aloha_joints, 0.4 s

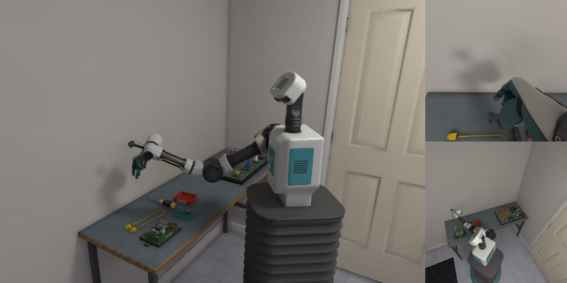R joints 56 2 61 -20 -85 63, 692 -305 232, 24 20 -95, 47 -88 -7, 16, tips 15 25 125, 15 69 126, 6 43 74, -10 40 66, -22 39 59. Torso joints 374. Base. Camera 413 1164 888, -7 -95 -31, -100 7 1
[0.979, 0.039, 1.058, -0.345, -1.480, 1.105, 0.17, 0.015, 0.025, 0.125, 0.015, 0.069, 0.126, 0.006, 0.043, 0.074, -0.010, 0.040, 0.066, -0.022, 0.039, 0.059, 0.374, 0.000, 0.000, 0.000]

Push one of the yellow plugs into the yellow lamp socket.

[0.977, 0.041, 1.062, -0.341, -1.480, 1.104, 0.17, 0.015, 0.025, 0.125, 0.015, 0.069, 0.126, 0.006, 0.044, 0.074, -0.010, 0.041, 0.065, -0.021, 0.039, 0.059, 0.374, 0.010, 0.022, 0.035]
